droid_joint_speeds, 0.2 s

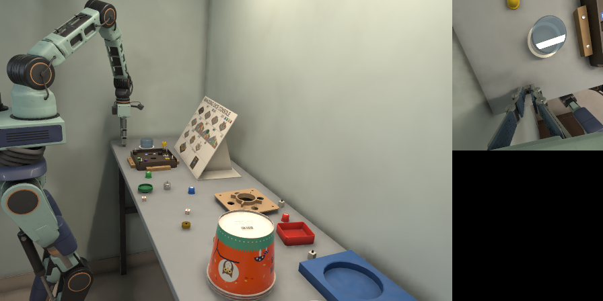R joints -23 50 15 101 -22 32 67, 440 285 36, 0 0 -100, -25 -97 0, 16. Torso joints 416. Base. Camera -146 -1307 543, 58 76 -31, 81 -59 7

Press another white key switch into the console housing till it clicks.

[0.00, 0.00, 0.00, 0.00, 0.00, 0.00, 0.00, 0.93, 0.000, 0.000, 0.000, 0.00]
